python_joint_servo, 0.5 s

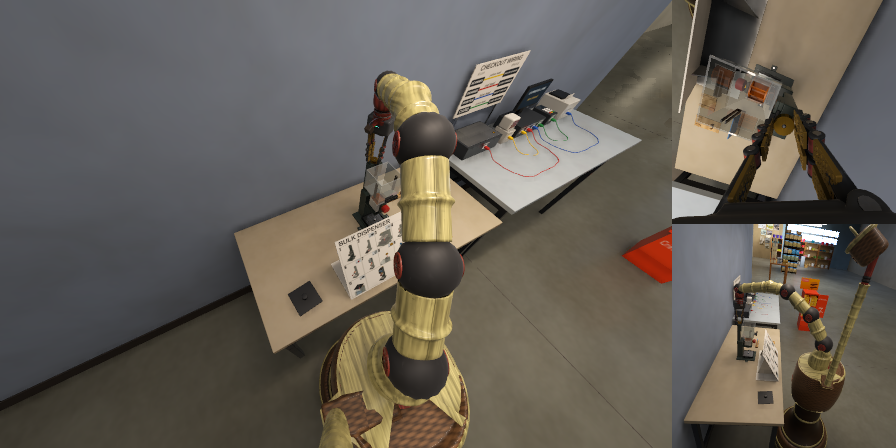R joints 17 37 11 57 0 75 37, 742 -212 1115, 0 1 -100, 80 59 0, 32. Torso joints 240. Base. Camera 47 169 1722, 55 -17 -82, -29 -96 0
arm.servo_j([0.293, 0.650, 0.199, 0.992, 0.008, 1.304, 0.638])
arm.gripper.move(0.032)
torso.move(0.240)
base.move(0.000, 0.000, 0.000)

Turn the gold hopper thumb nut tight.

arm.servo_j([0.293, 0.647, 0.203, 0.992, 0.006, 1.294, 1.832])
arm.gripper.move(0.026)
